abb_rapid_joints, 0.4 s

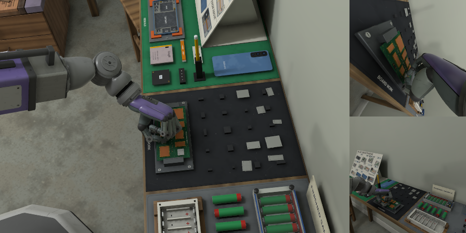R joints -12 67 51 -59 -58 46, 610 -35 27, -14 -59 -79, 95 -29 5, 0, tips 18 37 104, 19 57 104, 7 33 77, -8 30 70, -18 31 62. Torso joints 698. Base. Camera 553 -608 908, 10 58 -81, 95 -30 -10
MoveAbsJ [-12.2,67.1,51.0,-59.2,-58.4,46.5], vmax, fine, tool0;
g_MoveTo 0.0;
Set_thumb [17.5,37.3,104.2];
Set_index [19.0,57.0,104.0];
Set_middle [6.9,33.2,77.5];
Set_ring [-8.5,29.6,69.8];
Set_little [-17.9,31.3,61.9];
Set_torso [698.4];
Set_base [0.0,0.0,0.0];

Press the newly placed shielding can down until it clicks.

MoveAbsJ [-8.4,71.1,42.8,-41.9,-57.7,33.5], vmax, fine, tool0;
g_MoveTo 0.2;
Set_thumb [17.5,34.4,104.1];
Set_index [18.5,60.9,104.9];
Set_middle [6.4,34.7,82.7];
Set_ring [-8.4,30.3,73.1];
Set_little [-17.1,31.2,66.1];
Set_base [-0.1,0.1,0.0];
